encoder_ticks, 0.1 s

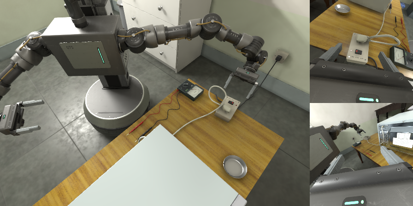R joints 64 41 -42 101 -55 46 -111, 488 -104 270, -26 96 -8, 96 26 -7, 110. L joints 58 104 -92 49 -40 83 -149, 252 787 105, 68 -50 -54, -59 -81 0, 110. Torso joints 286. Camera 821 406 801, -58 -6 -81, -3 100 -6
2775,2518,1569,3197,1427,2573,786,110,2710,3227,1004,2608,1597,2987,354,110,286

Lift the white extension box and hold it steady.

2775,2518,1568,3197,1426,2573,784,110,2713,3226,1001,2607,1597,2987,353,110,286
